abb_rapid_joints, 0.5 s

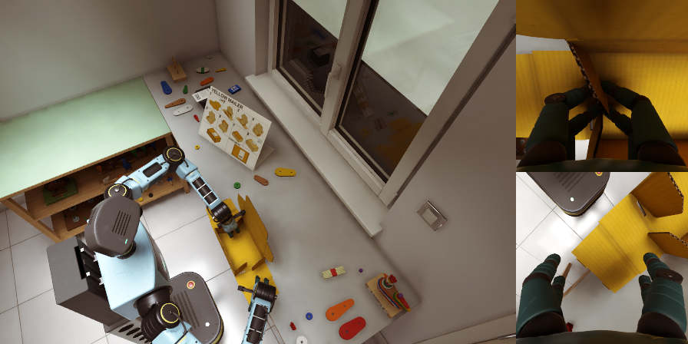R joints 46 69 -65 116 79 -72 -5, 396 -234 811, 1 24 -97, 66 73 18, 112, tips 18 -64 131, 19 64 131, -19 64 131, -19 -65 131. L joints 78 33 -108 105 -117 67 -12, 440 94 769, 18 0 -98, -4 -100 0, 0, tips 20 5 130, 19 -10 128, -19 -8 128, -19 7 128. Torso joints 669. Base. Camera 240 -523 2197, 27 49 -83, 88 -48 0
T_ROB_R: MoveAbsJ [45.7,68.7,-65.1,116.4,78.6,-71.5,-4.9], vmax, fine, tool0;
T_ROB_R: g_MoveTo 111.7;
T_ROB_R: Set_thumb [18.2,-64.4,131.2];
T_ROB_R: Set_index [18.6,64.4,131.3];
T_ROB_R: Set_middle [-18.6,64.4,131.3];
T_ROB_R: Set_ring [-18.6,-64.9,131.3];
T_ROB_L: MoveAbsJ [78.4,33.1,-108.1,104.8,-117.5,67.0,-12.0], vmax, fine, tool0;
T_ROB_L: g_MoveTo 0.0;
T_ROB_L: Set_thumb [20.0,5.1,130.2];
T_ROB_L: Set_index [18.6,-9.5,128.3];
T_ROB_L: Set_middle [-18.6,-7.9,127.9];
T_ROB_L: Set_ring [-18.6,6.9,127.7];
Set_torso [669.2];
Set_base [0.0,0.0,0.0];

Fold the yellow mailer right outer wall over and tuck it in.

T_ROB_R: MoveAbsJ [41.6,76.8,-65.7,121.1,80.5,-64.1,-19.0], vmax, fine, tool0;
T_ROB_R: Set_thumb [18.2,-65.7,130.6];
T_ROB_R: Set_index [18.6,66.1,130.9];
T_ROB_R: Set_middle [-18.6,65.2,131.7];
T_ROB_R: Set_ring [-18.6,-66.5,130.8];
T_ROB_L: MoveAbsJ [77.5,32.5,-108.5,103.5,-117.5,66.2,-12.4], vmax, fine, tool0;
T_ROB_L: Set_thumb [19.2,0.3,128.2];
T_ROB_L: Set_index [18.6,-0.9,124.8];
T_ROB_L: Set_middle [-18.6,1.3,124.7];
T_ROB_L: Set_ring [-18.6,-0.8,124.6];
Set_torso [668.3];
Set_base [0.0,-0.1,0.0];
